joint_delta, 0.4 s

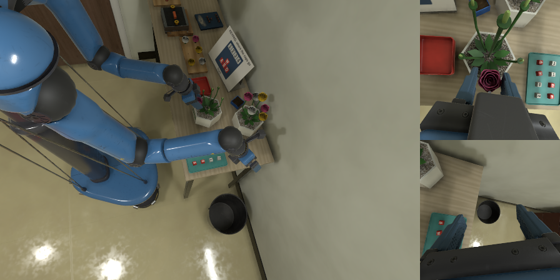R joints 15 14 107 0 -90 144, 590 -352 1033, 49 -13 -86, 29 -91 30, 94. L joints -36 4 104 -13 -81 27, 491 -20 950, 49 -7 -87, -14 -99 0, 45. Torso joints 776. Base. Camera 260 -533 1856, 23 32 -92, 95 -29 14

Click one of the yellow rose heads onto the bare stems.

R500500501500500500500 L497491565500445490500 B500500500
